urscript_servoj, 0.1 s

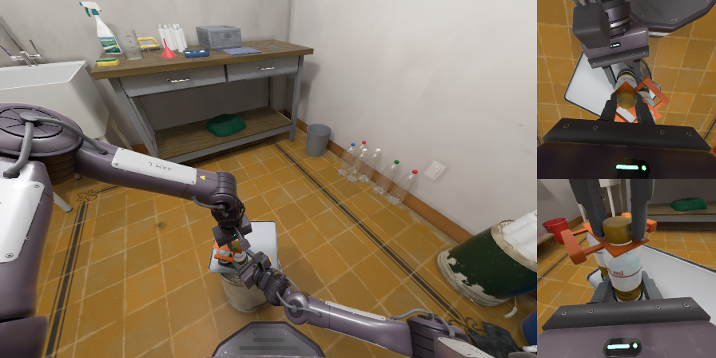R joints 17 25 -80 91 20 -15 -150, 424 112 462, 64 66 -39, 72 -70 0, 49. L joints 108 23 -132 108 -52 6 -160, 425 113 554, 0 0 -100, -49 87 0, 30. Torso joints 434. Base. Camera 136 0 1150, 72 0 -69, 0 -100 0
servoj([0.3030, 0.4338, -1.3899, 1.5896, 0.3534, -0.2534, -2.6218]) # right
rq_move(141) # right
servoj([1.8873, 0.4011, -2.3029, 1.8887, -0.9143, 0.0998, -2.7929]) # left
rq_move(186) # left
set_torso([0.434])
set_base([0.000, 0.000, 0.0000])

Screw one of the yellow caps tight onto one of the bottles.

servoj([0.3039, 0.4339, -1.3906, 1.5905, 0.3534, -0.2538, -2.6242]) # right
rq_move(149) # right
servoj([1.8990, 0.3878, -2.3249, 1.8896, -0.8916, 0.1069, -2.9319]) # left
rq_move(158) # left
set_base([0.000, 0.000, -0.0001])
